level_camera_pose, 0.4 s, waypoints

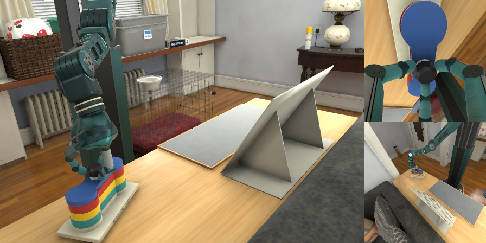R -226 366 613, -19 96 19, -70 -27 66, 38, tips 0 -26 151, 23 13 151, -25 15 152. Base. Camera 490, -2 38 92, 100 5 0
R443592403481596519430473566038t500500500i500500500m500500500 B500500500

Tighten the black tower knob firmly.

R443587403480596520431472566057t500488501i511506501m491506500
